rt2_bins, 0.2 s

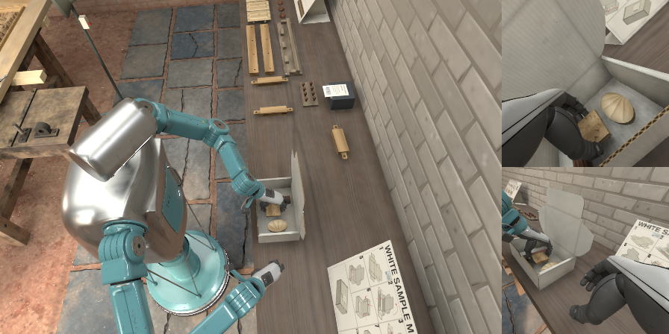R 427 -257 978, -13 42 -90, 96 29 0, 40, tips 15 20 124, 21 74 126, 4 74 125. L 491 3 874, 0 0 -100, -100 5 0, 51, tips 15 -12 124, 21 -78 125, 4 -78 125. Base. Camera 419 -565 2058, 0 55 -83, 99 -9 -6

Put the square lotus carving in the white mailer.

0 128 128 128 128 128 128 149 128 128 128 128 128 128 128 128 128 128 128 121 128 128 128 159 128 128 128 128 128 128 128 128 128 128 128 128
